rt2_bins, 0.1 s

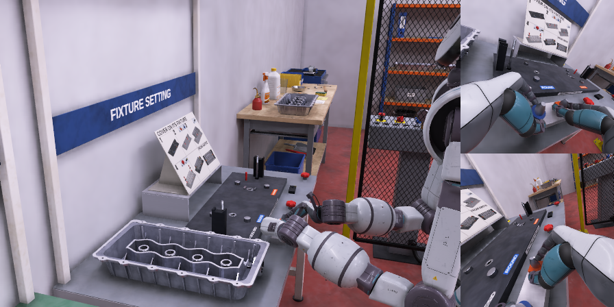R 622 -48 40, 78 15 -61, 18 -98 0, 15, tips 23 32 154, 23 80 156, 9 54 93. L 612 50 39, 1 -80 -61, -100 -2 1, 22, tips 22 -29 153, 22 -89 155, 9 -54 93. Base. Camera 111 1473 832, 43 -85 -30, -89 -46 1

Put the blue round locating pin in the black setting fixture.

0 128 128 128 128 128 128 255 128 127 127 128 125 127 128 128 128 128 128 127 128 128 128 217 129 124 127 129 131 127 128 128 126 128 128 128
